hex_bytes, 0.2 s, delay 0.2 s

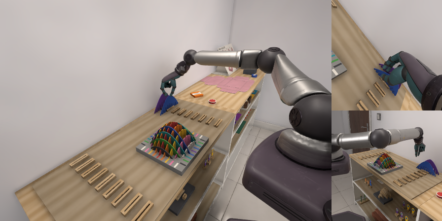R -1 366 878, -4 100 2, -97 -4 26, 13, tips 16 33 124, 24 61 125, 7 61 125, -10 40 66, -21 39 59. Base. Camera 524, -2 48 88, 100 5 0

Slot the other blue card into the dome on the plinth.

6AF8788C47F77DD9AEDBB800800800800800800800800800800800800800800800800800800
